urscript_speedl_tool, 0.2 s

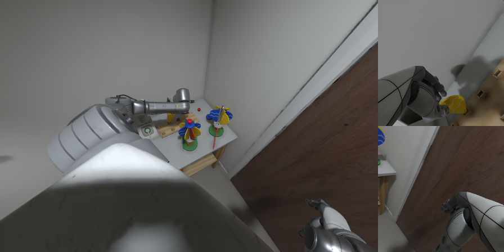R 437 584 3, 0 100 0, 69 0 73, 104, tips 9 -10 133, 25 112 135, 7 113 135, -11 113 131. L -133 690 646, -33 93 -17, 41 -2 -91, 18, tips 16 -33 135, 25 -68 136, 7 -68 135, -11 -43 71. Base. Head 43 54. Camera 1604, 0 81 59, 100 0 0

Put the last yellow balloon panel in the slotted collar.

speedl(in_tool([0.000, 0.000, 0.000, 0.00, 0.00, 0.00]), a=5) # right
rq_move(0) # right
set_thumb([0.000, 0.000, 0.000]) # right
set_index([0.000, 0.000, 0.000]) # right
set_middle([0.000, 0.000, 0.000]) # right
set_ring([0.000, 0.000, 0.000]) # right
speedl(in_tool([0.011, 0.000, 0.029, -0.02, 0.00, -0.01]), a=5) # left
rq_move(210) # left
set_thumb([0.000, 0.000, 0.000]) # left
set_index([0.000, 0.000, 0.000]) # left
set_middle([0.000, 0.000, 0.000]) # left
set_ring([0.000, 0.000, 0.000]) # left
set_base([0.000, 0.000, 0.00])
set_head([0.00, 0.00])
